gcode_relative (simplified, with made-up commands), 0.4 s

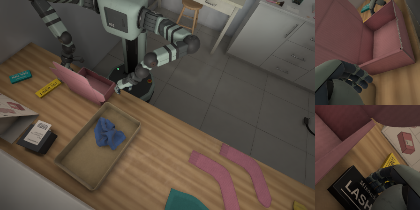R 463 -206 752, 0 0 -100, 98 -20 0, 67, tips 12 -1 104, 18 80 105, 4 79 105, -10 80 102. L 459 201 867, 0 0 -100, -50 87 -1, 44, tips 12 -11 104, 18 -67 105, 3 -67 105, -10 -68 102. Base. Camera 881 473 1664, -45 -7 -89, -35 93 11

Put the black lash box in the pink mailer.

T1 G91 G1 X0.2 Y0.0 Z-0.6 A0.0 B0.0 C0.0 S46.7
T1 M100 (thumb) 0.0 12.5 0.0
T1 M100 (index) 0.0 -12.5 0.0
T1 M100 (middle) -0.2 -12.0 -0.3
T1 M100 (ring) 0.0 -12.7 0.0
T2 G91 G1 X0.0 Y0.0 Z0.0 A0.0 B0.0 C0.0 S44.2
